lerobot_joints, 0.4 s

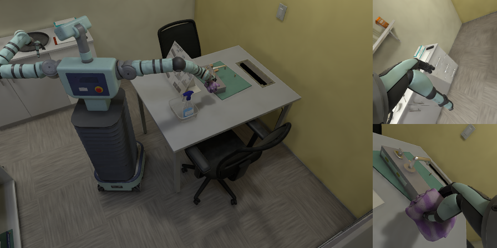R joints -6 101 -46 68 131 -5 11, 282 -777 161, 14 -3 -99, 61 -78 11, 34, tips 15 17 104, 18 63 105, 4 63 105. L joints -49 84 67 124 112 -80 43, 328 467 383, 0 -1 -100, -100 0 0, 81, tips 13 10 103, 18 -89 104, 3 -89 105. Torso joints 297. Base. Camera -1260 -568 1440, 66 -1 -75, 1 -100 2
{"right_j1.pos": -6.0, "right_j2.pos": 101.0, "right_j3.pos": -46.3, "right_j4.pos": 67.5, "right_j5.pos": 131.3, "right_j6.pos": -4.7, "right_j7.pos": 11.2, "right_grip.pos": 42, "right_thumb_x.pos": 14.7, "right_thumb_y.pos": 16.6, "right_thumb_z.pos": 104.5, "right_index_x.pos": 17.6, "right_index_y.pos": 63.1, "right_index_z.pos": 105.2, "right_middle_x.pos": 3.6, "right_middle_y.pos": 63.0, "right_middle_z.pos": 105.5, "left_j1.pos": -48.6, "left_j2.pos": 84.3, "left_j3.pos": 67.2, "left_j4.pos": 124.4, "left_j5.pos": 112.4, "left_j6.pos": -80.0, "left_j7.pos": 43.2, "left_grip.pos": 100, "left_thumb_x.pos": 12.7, "left_thumb_y.pos": 10.3, "left_thumb_z.pos": 103.3, "left_index_x.pos": 17.8, "left_index_y.pos": -89.0, "left_index_z.pos": 104.3, "left_middle_x.pos": 3.4, "left_middle_y.pos": -89.5, "left_middle_z.pos": 105.3, "t1.pos": 296.6, "forward.pos": 0.0, "left.pos": 0.0, "turn_left.pos": 0.0}

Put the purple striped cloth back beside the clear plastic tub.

{"right_j1.pos": -4.2, "right_j2.pos": 101.8, "right_j3.pos": -49.0, "right_j4.pos": 68.6, "right_j5.pos": 130.2, "right_j6.pos": -3.3, "right_j7.pos": 12.5, "right_grip.pos": 24, "right_thumb_x.pos": 14.4, "right_thumb_y.pos": 37.7, "right_thumb_z.pos": 99.2, "right_index_x.pos": 17.4, "right_index_y.pos": 49.3, "right_index_z.pos": 102.1, "right_middle_x.pos": 3.7, "right_middle_y.pos": 54.1, "right_middle_z.pos": 103.1, "left_j1.pos": -48.5, "left_j2.pos": 84.2, "left_j3.pos": 66.9, "left_j4.pos": 124.0, "left_j5.pos": 112.4, "left_j6.pos": -79.7, "left_j7.pos": 42.6, "left_grip.pos": 100, "left_thumb_x.pos": 12.7, "left_thumb_y.pos": 10.3, "left_thumb_z.pos": 103.3, "left_index_x.pos": 17.8, "left_index_y.pos": -89.0, "left_index_z.pos": 104.3, "left_middle_x.pos": 3.4, "left_middle_y.pos": -89.5, "left_middle_z.pos": 105.3, "t1.pos": 296.6, "forward.pos": 1.3, "left.pos": 6.2, "turn_left.pos": -0.3}
